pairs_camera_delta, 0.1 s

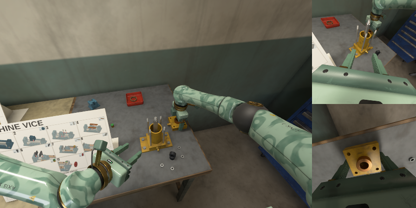R 123 104 760, 0 73 69, 23 67 -71, 84. L -86 167 474, 47 -16 87, 84 37 -39, 48. Base. Head -13 44. Camera 621, 0 -72 -69

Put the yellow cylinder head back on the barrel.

R: position x=-1 y=-10 z=-9 rotation rx=+0.0 ry=-1.8 rz=-1.7 grip=-10 | L: position x=+0 y=+0 z=+0 | base forward=+0 left=+0 turn_left=+0.0
